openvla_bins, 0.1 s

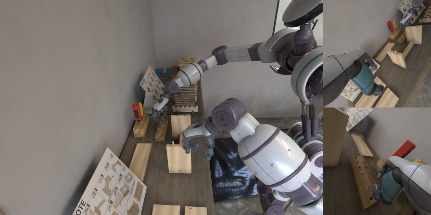R -16 93 1492, -2 91 41, -80 23 -56, 7, tips 24 38 134, 26 78 136, 9 54 92. L 139 178 815, 9 87 49, 83 20 -52, 41, tips 22 -16 154, 22 -100 155, 9 -54 93. Base. Camera 1704, -9 -87 -49

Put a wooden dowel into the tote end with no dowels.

129 130 130 128 128 128 17 128 128 128 128 128 128 128 128 128 128 128 128 128 128 128 88 128 128 128 128 128 128 128 128 128 128 128 128
